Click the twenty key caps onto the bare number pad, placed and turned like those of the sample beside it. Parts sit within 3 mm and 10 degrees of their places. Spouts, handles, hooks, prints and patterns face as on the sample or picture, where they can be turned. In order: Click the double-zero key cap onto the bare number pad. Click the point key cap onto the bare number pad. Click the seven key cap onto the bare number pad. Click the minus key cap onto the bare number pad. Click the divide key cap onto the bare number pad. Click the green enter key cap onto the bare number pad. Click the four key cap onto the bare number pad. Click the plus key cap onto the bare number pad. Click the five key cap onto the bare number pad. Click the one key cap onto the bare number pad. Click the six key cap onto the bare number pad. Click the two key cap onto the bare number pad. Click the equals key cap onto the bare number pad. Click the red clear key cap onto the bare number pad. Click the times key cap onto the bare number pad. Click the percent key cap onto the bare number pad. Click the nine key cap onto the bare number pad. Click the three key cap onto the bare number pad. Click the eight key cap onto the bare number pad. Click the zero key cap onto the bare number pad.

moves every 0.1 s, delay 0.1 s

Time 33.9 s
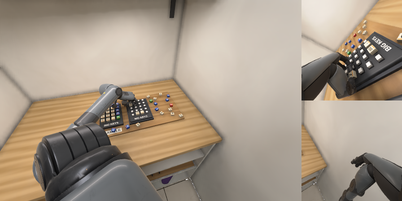C541 R583550283499600500577500564096t517487622i529606623m506607625r482607621e610525190 L465641399499597525410509458007t516470607i525439609m506455564r486457556e417604296 E550542

Lt506480491i499519488
Lt506479490i498520487
hold
Lt505484493i499516491
L499506500t502494498i500506497
L499502500t500501500i500499500
L499501500t500502500
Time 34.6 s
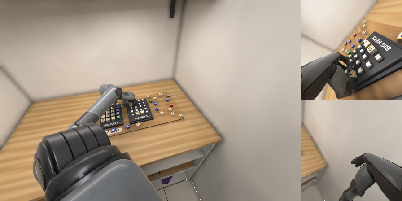C541 R583550283499600500577500564096t517487622i529606623m506607625r482607621e610525190 L465641399498597524410509458007t515470606i525439608m506455564r486457556e417604296 E550542

L499498500t500503500i500498500
L500493499t500503500i500498500
L502489499500499500500t500504500i500496500
L513487499498497499500t500502500i500496500m500500501r500500501
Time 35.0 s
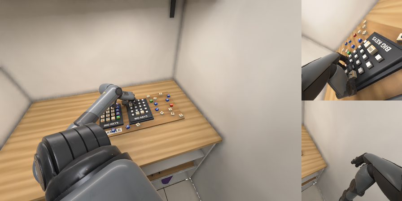C541 R583550283499600500577500564096t517487622i529606623m506607625r482607621e610525190 L465640398498597524410509458012t515473606i525436608m506455564r486457556e416603295 E550542

L526488498496496499500t501501501m500501505r500501505
L541493497494493499500m500502507r500503506
L552498496493491498500t502500501i500499500m500501508r500502507e521512515
L557499495492490498500m500500506r500501505
